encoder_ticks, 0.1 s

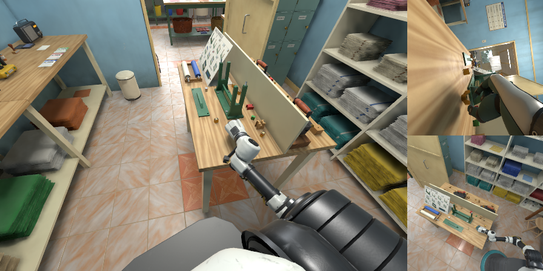R joints -10 29 104 -26 -34 17, 472 -447 38, 41 -61 -68, 91 21 36, 7, tips 15 31 124, 16 63 125, 7 44 74, -10 40 65, -22 40 58. Torso joints 354. Base. Head -29 47. Camera 75 -43 613, 57 -32 -75, -48 -88 1
1935,2383,3229,1748,1656,2244,7,15,31,124,16,63,125,7,44,74,-10,40,65,-22,40,58,354,0,0,2048,1723,2584

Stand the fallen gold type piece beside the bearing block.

1918,2378,3291,1760,1611,2221,8,15,31,124,15,63,125,7,44,74,-10,40,66,-21,40,59,354,0,0,2048,1723,2584
